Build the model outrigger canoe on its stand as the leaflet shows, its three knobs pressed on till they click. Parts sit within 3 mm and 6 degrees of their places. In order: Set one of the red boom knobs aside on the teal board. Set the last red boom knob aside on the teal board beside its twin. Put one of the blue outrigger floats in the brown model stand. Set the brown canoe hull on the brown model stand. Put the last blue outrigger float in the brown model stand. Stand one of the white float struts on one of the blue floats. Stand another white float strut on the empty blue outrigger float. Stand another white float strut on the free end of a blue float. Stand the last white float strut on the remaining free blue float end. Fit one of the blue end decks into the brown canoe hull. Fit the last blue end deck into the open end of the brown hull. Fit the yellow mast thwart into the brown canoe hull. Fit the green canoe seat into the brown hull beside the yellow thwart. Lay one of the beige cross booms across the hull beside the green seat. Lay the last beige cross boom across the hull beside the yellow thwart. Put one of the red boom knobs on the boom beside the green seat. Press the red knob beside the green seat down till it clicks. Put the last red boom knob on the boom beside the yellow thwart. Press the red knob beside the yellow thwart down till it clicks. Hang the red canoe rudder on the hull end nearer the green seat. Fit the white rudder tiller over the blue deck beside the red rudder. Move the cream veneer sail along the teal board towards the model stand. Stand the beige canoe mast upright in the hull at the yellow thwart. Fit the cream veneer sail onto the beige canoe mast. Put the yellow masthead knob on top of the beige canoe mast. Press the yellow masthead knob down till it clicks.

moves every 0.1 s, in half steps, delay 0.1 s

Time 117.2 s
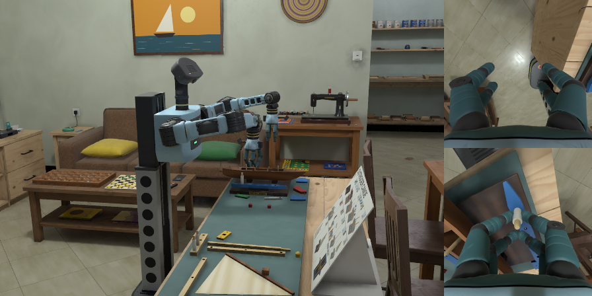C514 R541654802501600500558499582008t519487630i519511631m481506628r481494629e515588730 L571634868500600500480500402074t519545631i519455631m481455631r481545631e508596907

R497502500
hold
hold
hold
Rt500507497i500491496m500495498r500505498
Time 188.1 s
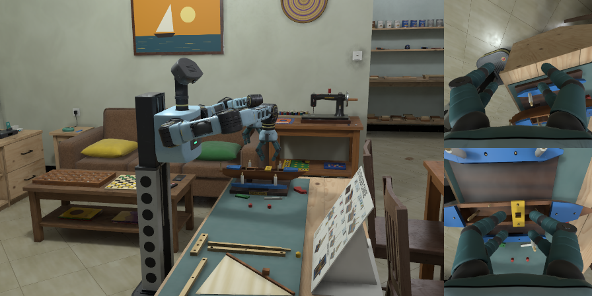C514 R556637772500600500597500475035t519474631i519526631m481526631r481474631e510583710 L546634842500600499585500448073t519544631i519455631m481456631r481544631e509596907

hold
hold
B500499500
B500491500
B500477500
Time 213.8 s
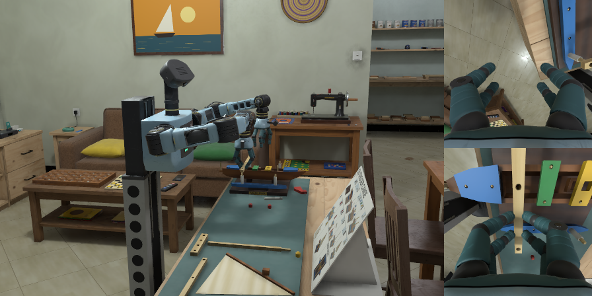C514 R527644763500600501598501480009t519488631i519513631m481513631r481488630e506587689 L555635837500600500443500418071t519543632i519456632m481458631r481543631e491599875

R497514500
R499512498
R499512498
R499514498
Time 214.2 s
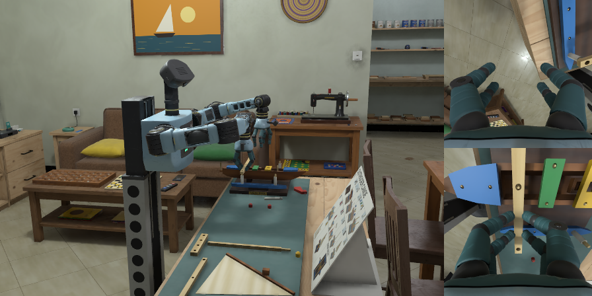C514 R527646763500600501598501480009t519488631i519513631m481513631r481488630e506589689 L555635837500600500443500418071t519543632i519456632m481458631r481543631e491599875

R496512498
hold
hold
R499500498
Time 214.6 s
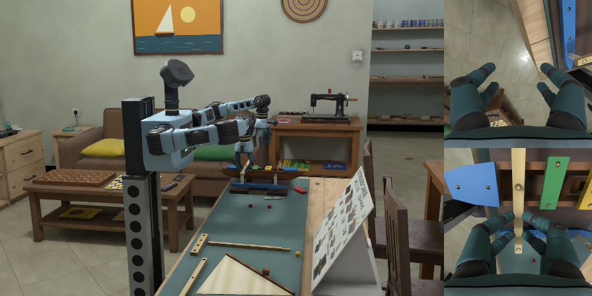C514 R527648763500600501598500480009t519488631i519513631m481513631r481488630e506590689 L555635837500600500443500418071t519543632i519456632m481458631r481543631e491599875

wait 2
Rt500510496i500482492m500483492r500515493
Rt500503499i500494498m500494498r500505498
Rt500499500i500501500m500501500r500499500
Rt500497500i500503500m500503500r500497500
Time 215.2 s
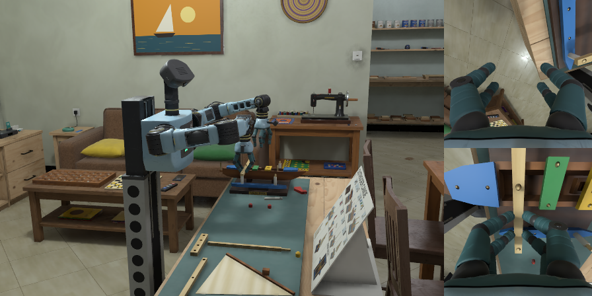C514 R527648763500600501598501480010t519488631i519514631m481513631r481487631e506590689 L555635837500600500443500418071t519543632i519456632m481458631r481543631e491599875

Rt500496500i500504500m500504500r500496500
hold
Rt500497500
hold
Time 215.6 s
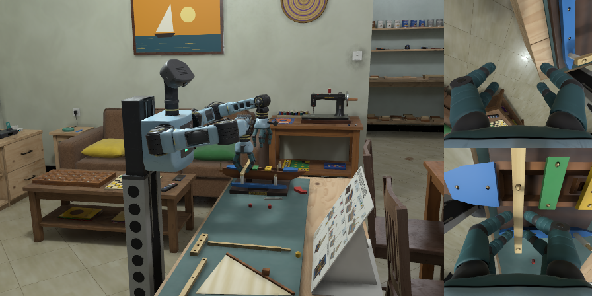C514 R527648763500600501598501480018t519483631i519518631m481517631r481483631e506590689 L555635837500600500443500418071t519543632i519456632m481458631r481543631e491599875

Rr500499500
Rt500499500
Rr500499500
hold
Rm500501500
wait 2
R496466495t500497500i500503500m500503500r500497500e497480503
R494438487e492466491
R486430447500502500500t500498500m500502500
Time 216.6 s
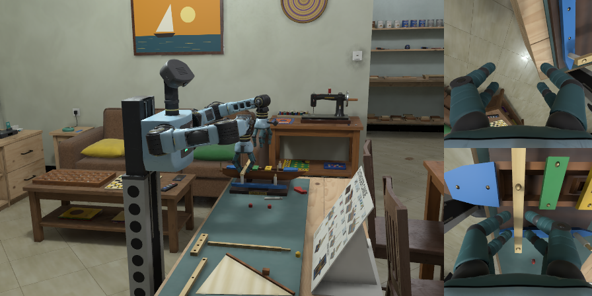C514 R527647763500600501598501480021t519481631i519519631m481519631r481481631e506589689 L555635837500600500443500418071t519543632i519456632m481458631r481543631e491599875

R476444401
R469470360
R464492338
R462508330e430512351
